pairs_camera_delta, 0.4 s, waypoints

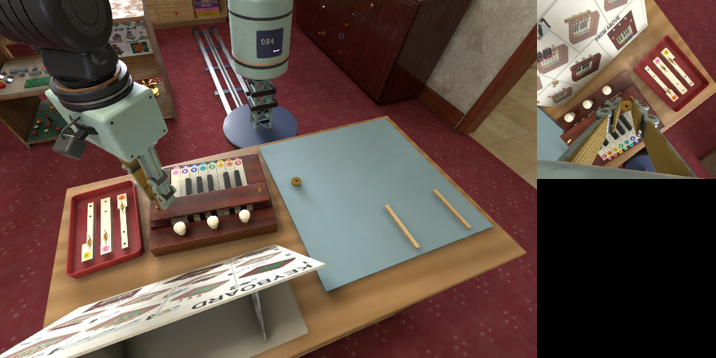R -228 30 521, -1 61 79, -87 -40 30, 26. Camera 1332, 2 -62 -78

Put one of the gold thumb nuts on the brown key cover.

position x=-18 y=+10 z=+5 rotation rx=-0.7 ry=-4.3 rz=-4.2 grip=-9
